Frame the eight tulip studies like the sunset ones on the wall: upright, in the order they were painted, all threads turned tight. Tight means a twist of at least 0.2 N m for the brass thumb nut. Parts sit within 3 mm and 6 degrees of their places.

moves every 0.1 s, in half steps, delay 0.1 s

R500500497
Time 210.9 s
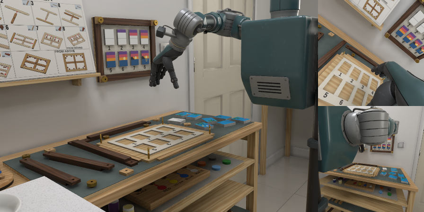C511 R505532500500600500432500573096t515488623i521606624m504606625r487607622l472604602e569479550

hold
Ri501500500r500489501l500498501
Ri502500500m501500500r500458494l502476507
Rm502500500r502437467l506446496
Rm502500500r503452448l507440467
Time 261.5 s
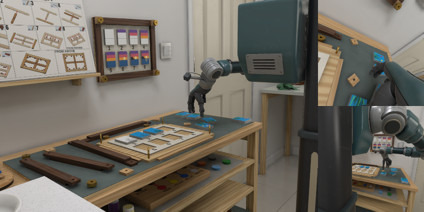C511 R543572570499600499466500594077t515501624i524593625m506593625r490540566l479539560e624522583

R568516545502518499500
R547516530500514500500
R525512517500508500500
R509506506
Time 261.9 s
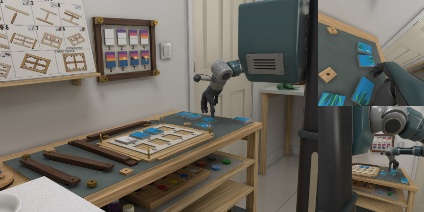C511 R556575579500600499478501598077t515501624i524593625m506593625r490540566l479539560e639517582

hold
hold
hold
R499506496
R499512496
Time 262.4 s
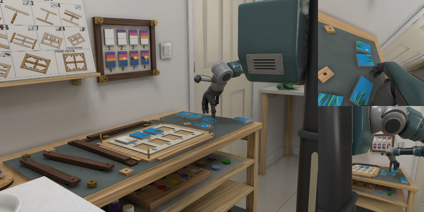C511 R557576579500600500478500598077t515501624i524593625m506593625r490540566l479539560e640517581

R499518496
R499522496
R499524498
R500522497
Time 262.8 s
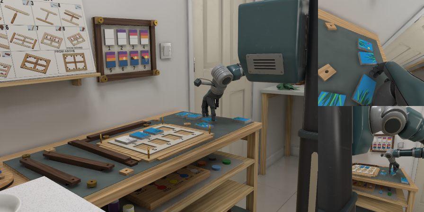C511 R556580579500600500478500598077t515501624i524593625m506593625r490540566l479539560e640518581

R500516497
R500508497
hold
hold
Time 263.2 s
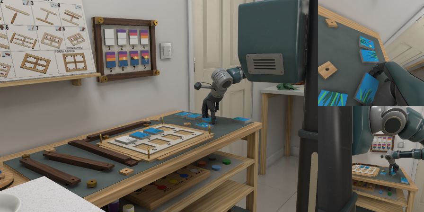C511 R557583579500600500478500598077t515501624i524593625m506593625r490540566l479539560e640520581

R499500498
hold
Rt500502500i500497500m500497500
Rt500505500i500495500m500495500
Ri500495500m500495500
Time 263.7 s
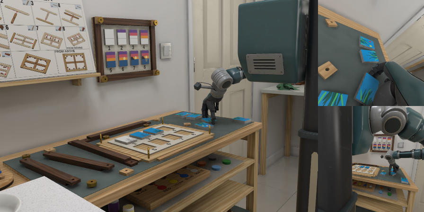C511 R556583579500600500478500598074t515502624i523591625m506591625r490540566l479539560e640520581

Rt500504500i500495500m500495500
Rt500504500i500495500m500495500
Rt500501500i500499500m500500501
Rt500505500i500499500m500499500r500500499l500500499
Rt500510500i500497500m500497499r500500497l501500498
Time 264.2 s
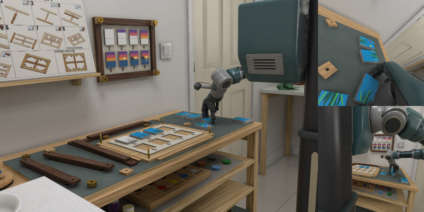C511 R556583579500600500478500598068t515504624i524587625m506587626r490540566l479539560e640520581

R500498497t501513500i500494500m500494499l501500497
R500490497r500500497
R499480496t501512500i499492500m500493499r500500497l501500497
R488466491502496499500r500500497
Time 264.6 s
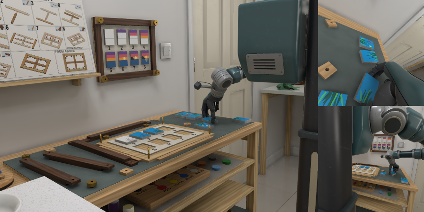C511 R556582579500600500478500598066t515506624i524587625m507587625r490540563l479539557e640520581

R474456482502492499500r500500497l500500498
R452458468500486500500t501513500i500493500r500500497l500500498e459500512
R435470459500478500500e441508511
R418484446500472500500r499501498l500501498e426518507
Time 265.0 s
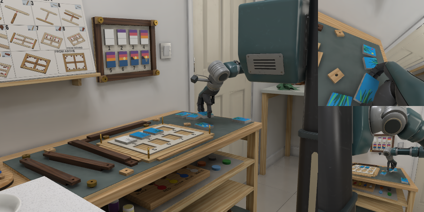C511 R549575575500600500471500596065t515506624i524586625m507586625r491540559l479539554e635519582

R409494440500470500500
R403498439500468500500
R403500439500468500500r500501499l500501499
R405498438500468500500e411514491
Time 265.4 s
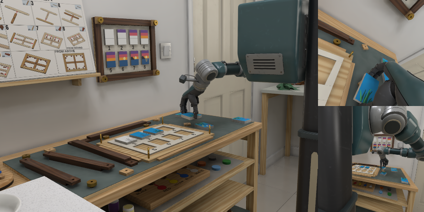C511 R530573563501600500450500587065t515506624i524586625m507586625r490541557l479540552e617524583

R407500437500468500500e415508488
R414510444501470502500r500501499l500501499e425508483
R424520451501474502500e439512481
R447524465501482502500
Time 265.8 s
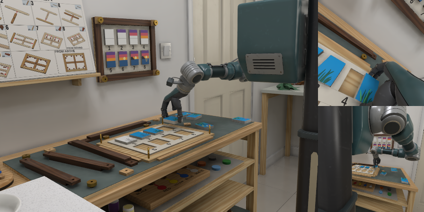C511 R511575551501600501432500574065t515506624i524586625m507586625r490542556l478541551e599527580

R465520476498488501500
R485512486498494501500
R496504495
hold
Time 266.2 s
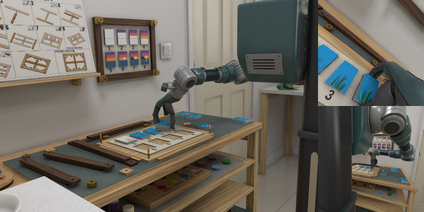C511 R505579547501600500427500568065t515506624i524586625m507586625r490542556l478542551e592529577

hold
R499500498498502501500
R500502500496502501500
R502504499496502501500
R502504499
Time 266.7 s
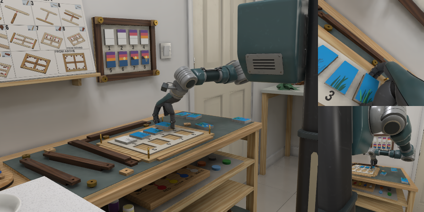C511 R505579547500600499427501569065t515506624i524586625m507586625r490542556l478542551e593530577

R500506497
R499508498
R500506497
R500502497
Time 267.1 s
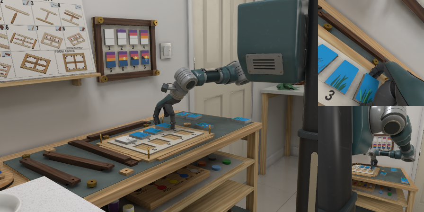C511 R505580547500600497428502569065t515506624i524586625m507586625r490542556l478542551e593530577

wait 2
Rt500507500i500497500m500497500
Rt500501500i500499500m500499500
Rt500499500i500501500m500501500
Rt500499500i500502500m500502500
Rt500498500i500503500m500503500
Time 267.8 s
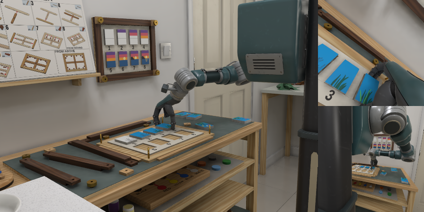C511 R505580547500600498428501569068t515504624i524587625m507587625r490542556l478542551e593530577

Rt500498500i500503500m500504500
Rt500496500i500505500m500507500r500500503l500499503
Rt500498500m500507501r500499503
Rm500506501r500498507l501498506
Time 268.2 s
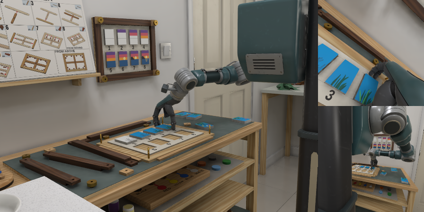C511 R505580547500600498428501569076t515501624i524592625m507591624r490542558l478541552e593530577

Rr500499505
R499496498r500500504l500500503
R499486498m499503501r500500502l500500502
R504468502500494500500m499500500r500500502l500500502
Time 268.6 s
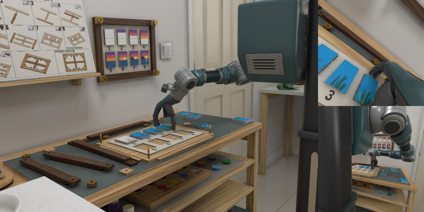C511 R505580548500600498428501569079t515500624i524593625m507596625r490540564l478540557e593530577

R511448512500486500500m500498500r500500502
R521442529500472500500m500497500
R533452548500456500500e577442540
R544470567502442499500e604436540
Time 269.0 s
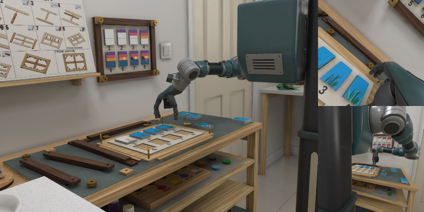C511 R508570552500600498418502558078t515500624i524593625m506594626r490540566l478540559e598525580

R554488577502430499500e616438529
R554496577500428500500e605442517
R548498572500434503500e582444510
R544498567501438502500
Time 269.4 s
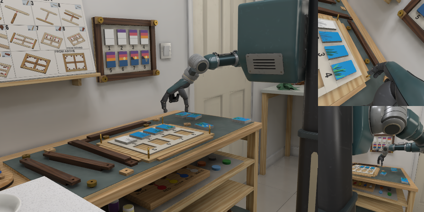C511 R519568568502600499401502513078t515500624i524593625m506593626r490540566l478540559e619512587

R543500565501440502500
R543500565500440500500
R546502566500440500500
R547508567501436502500
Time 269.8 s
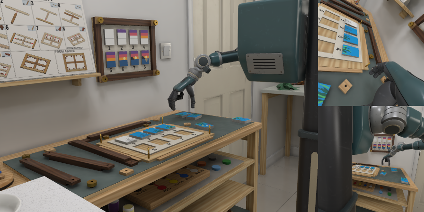C511 R528568582501600499404501471078t515500624i524593625m506593626r490540566l478540559e629505587

R548516569501432502500
R546526566501434502500
R544534560501440502500
R532530544501454502500
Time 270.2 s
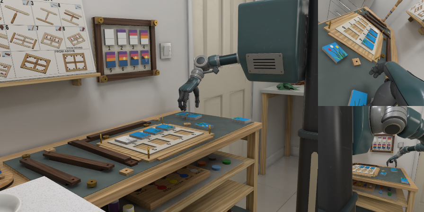C511 R538572597500600500427500431078t515500624i524593625m506593626r490540566l478540559e627508587

R520520527502470499500
R509508513502484499500
hold
hold
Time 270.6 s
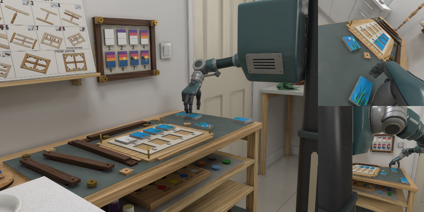C511 R541576603500600500442500418078t515500624i524593625m506593626r490540566l478540559e622511587

hold
R500506497
R499512496
R499520496
R500522497500500497500
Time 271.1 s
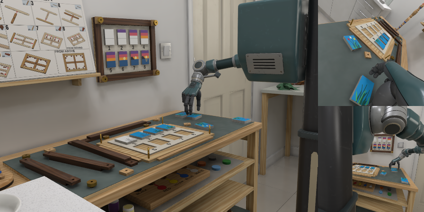C511 R541578603500600500442500418078t515500624i524593625m506593626r490540566l478540559e622512587

R500524497
R500520497e492506499
R502514496e497502500
R500508497e497500500
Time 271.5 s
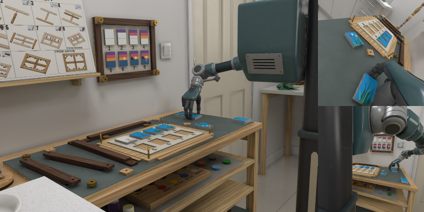C511 R541583603501600500442501418078t515500624i524593625m506593626r490540566l478540559e620513586

hold
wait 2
Rt500505500i500495500m500496500
hold
Rt500505500i500495500m500496500
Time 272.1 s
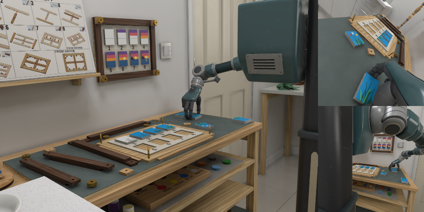C511 R541584603501600500442501419075t515501624i524592625m506592626r490540566l478540559e620513587

Rt500505500i500495500m500495500
Rt500505500i500495500m500495500
Rt500501500i500499500m500500499
Rt500505500i499498500m500499499
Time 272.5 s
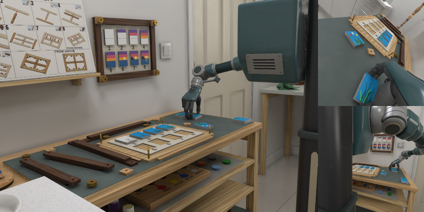C511 R541584603501600500442501419067t515505624i524587625m506587626r490540566l478540559e620513587

Rt500511500i499496500m500497499r500500497l501500498
Rt501513500i499494500m500494500
Rr500500497l501500497
R497494490500504500500t501513500i500492500m500493500r500500497
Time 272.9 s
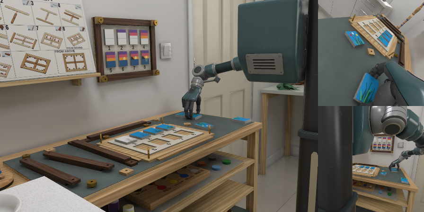C511 R541584603501600500442501419066t515507624i524587625m506587625r490540563l479540557e620513587

R492486479500508500500m500494499r500500497l500500498
R482474459501516502500r500500497l500500498
R469460438501528502500
R458456416500536500500i499493500r500501497l500501498
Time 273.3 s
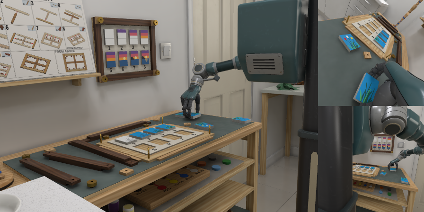C511 R539580597501600500435501424065t515506624i524587625m506587625r490540560l479540554e623512587

R452464401500542500500
R449478393500546500500l500501498e507484502
R448488392500546500500r499501498l500501498
R448496392498546501500
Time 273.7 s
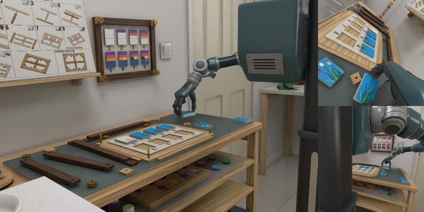C511 R529574577501600501415502447065t515506624i524587625m506587625r490541557l479541552e627509587

R447500390498548501500
R448500389498548501500r500502499
R447498390500546500500
R448498392500548500500
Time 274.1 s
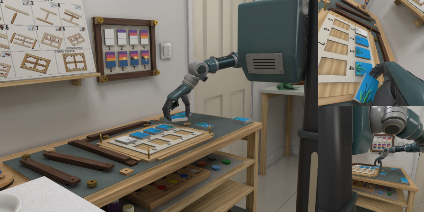C511 R518574555501600500403501477065t515506624i524587625m506587625r490543556l478542551e619511587

R447498395500548500500
R447500395500548503500
R446498393500548503500e386556452
R446498393501548502500e376550440
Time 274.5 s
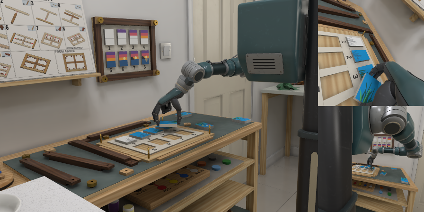C511 R507574533501600499401501511065t515506624i524587625m506587625r490543556l478542551e600522582

R446498393500548500500e374546424
R448500392500548500500e380544407
R449500393500546500500e385538394
R451506397502544499500e400532390
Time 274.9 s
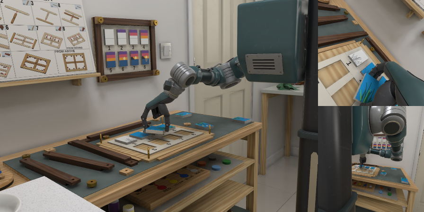C511 R496573511500600499410501544065t515506624i524587625m506587625r490543556l478542551e574532567

R457516408502540499500e418526392
R466522426501532502500e444520410
R477522448501520502500
R489516471500512500500
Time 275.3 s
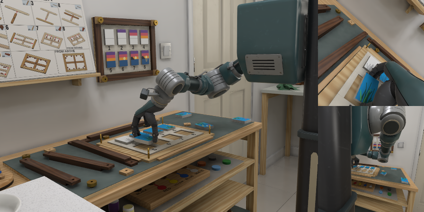C511 R487577493500600499425500566065t515506624i524587625m506587625r490543556l478542551e557538545

R496508488
hold
Rt500513500i500493500
hold
hold
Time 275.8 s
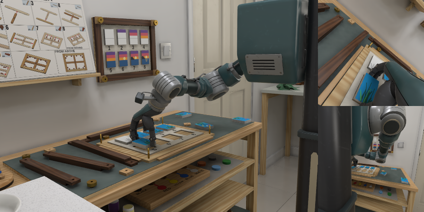C511 R486578491500600499427501569065t515506625i524587625m506587625r490543556l478542551e554539539

hold
R503500500
hold
hold
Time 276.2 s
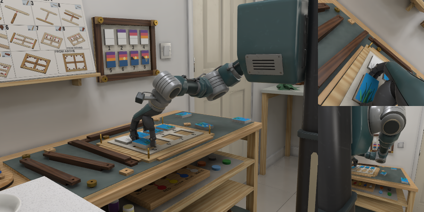C511 R486578491500600499427501569065t515506625i524587625m506587625r490543556l478542551e555539540

hold
R502500499
R502502499498500501500
hold
R500504500
R500506500
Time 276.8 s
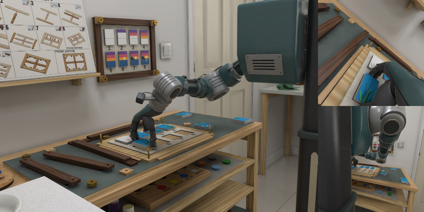C511 R486579491500600499427501569065t515506625i524587625m506587625r490543556l478542551e555540540

R502508499
R502506499
hold
hold
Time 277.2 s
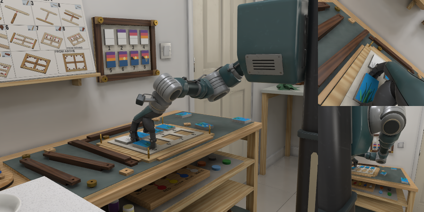C511 R486580491500600498427501569065t515506625i524587625m506587625r490543556l478542551e555540540

Rt500510500i500495500m500496500
Rt500503500i500498500m500499500
Rt500499500i500501500m500501500
Rt500499500i500502500
Rt500499500i500502500m500502500
Rt500498500i500503500m500503500
